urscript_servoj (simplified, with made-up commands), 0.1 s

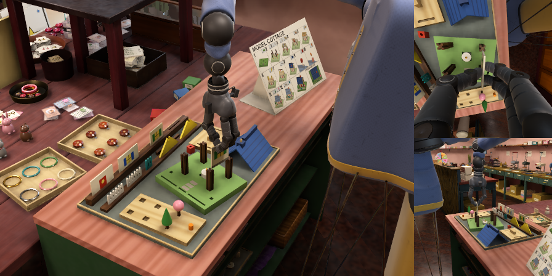R joints 104 14 -111 128 -65 2 48, 492 51 186, -5 4 -100, -89 44 6, 0, tips 0 -10 176, 15 10 178, -15 10 178. Torso joints 832. Camera 95 1303 1107, 27 -78 -57, -94 -33 0
servoj([1.8130, 0.2523, -1.9429, 2.2400, -1.1356, 0.0296, 0.8343])
rq_move(255)
set_thumb([0.000, -0.010, 0.176])
set_index([0.015, 0.010, 0.178])
set_middle([-0.015, 0.010, 0.178])
set_torso([0.832])

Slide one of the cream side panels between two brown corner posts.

servoj([1.8070, 0.2504, -1.9464, 2.2384, -1.1345, 0.0219, 0.8328])
set_thumb([0.000, 0.009, 0.166])
set_index([0.015, -0.005, 0.171])
set_middle([-0.015, -0.005, 0.171])
